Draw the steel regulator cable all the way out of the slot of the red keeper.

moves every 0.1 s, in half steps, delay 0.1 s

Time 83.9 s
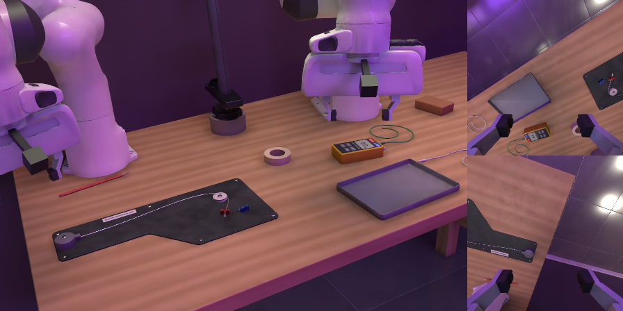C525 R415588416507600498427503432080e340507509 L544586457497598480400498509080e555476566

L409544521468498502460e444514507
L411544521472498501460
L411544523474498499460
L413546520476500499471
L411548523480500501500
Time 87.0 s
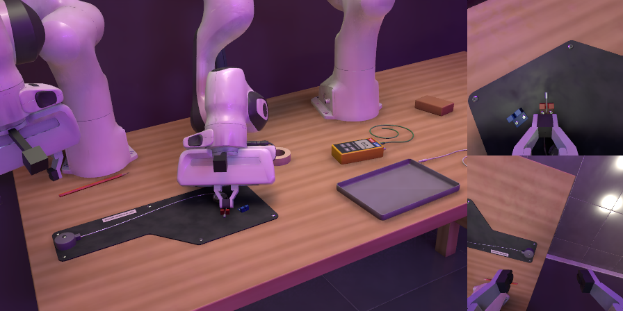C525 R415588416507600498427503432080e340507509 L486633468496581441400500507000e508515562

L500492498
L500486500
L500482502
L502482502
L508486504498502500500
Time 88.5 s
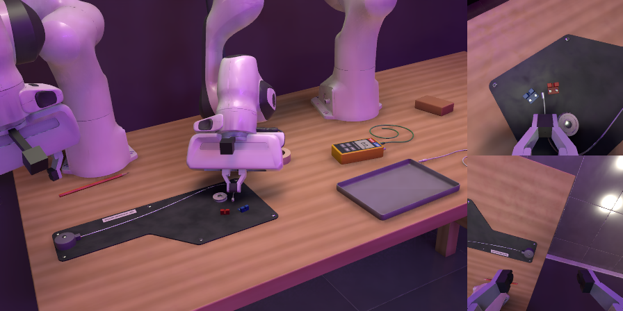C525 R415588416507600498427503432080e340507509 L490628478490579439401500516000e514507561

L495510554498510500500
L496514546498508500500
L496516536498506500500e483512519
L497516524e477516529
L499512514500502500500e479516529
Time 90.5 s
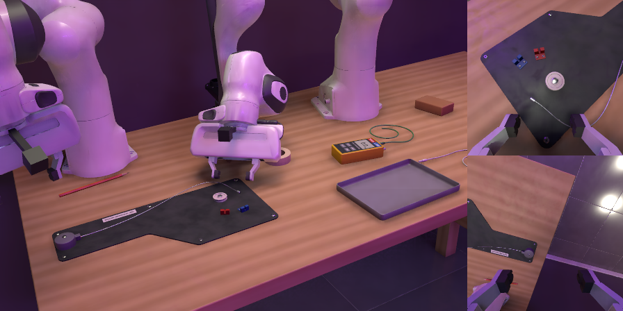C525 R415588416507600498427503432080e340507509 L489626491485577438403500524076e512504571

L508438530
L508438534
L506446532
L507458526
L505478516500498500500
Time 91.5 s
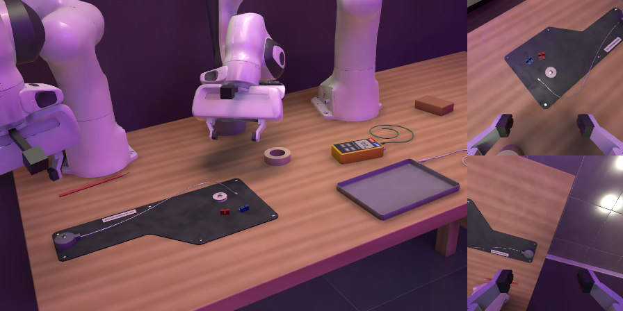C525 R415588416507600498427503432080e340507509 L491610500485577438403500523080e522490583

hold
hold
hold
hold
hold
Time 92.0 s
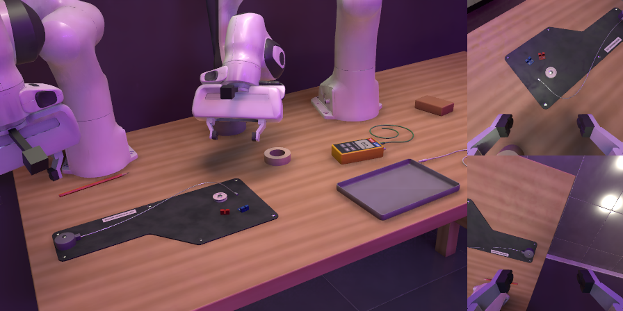C525 R415588416507600498427503432080e340507509 L491610500485577438403500523080e522490583

done
